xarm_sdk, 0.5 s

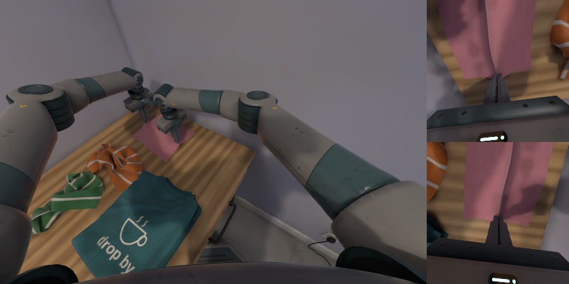R 650 147 839, 1 0 -100, 77 -63 1, 3. L 798 328 840, 8 11 -99, -78 63 0, 3. Base. Head -3 52. Camera 133 -1 1479, 61 -3 -79, -5 -100 0
right.set_servo_cartesian([649.7, 146.7, 838.7, 179.6, -0.3, 50.6])
right.set_gripper_position(18)
left.set_servo_cartesian([798.2, 327.6, 839.9, 179.9, 7.8, -129.0])
left.set_gripper_position(18)
base.move(0.0, 0.0, 0.0)
head.move(-2.9, 51.9)

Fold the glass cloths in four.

right.set_servo_cartesian([646.1, 146.9, 898.2, 179.8, -0.2, 50.7])
right.set_gripper_position(35)
left.set_servo_cartesian([796.2, 327.5, 899.7, 179.9, 7.7, -129.0])
left.set_gripper_position(35)
base.move(-0.1, 0.0, 0.0)
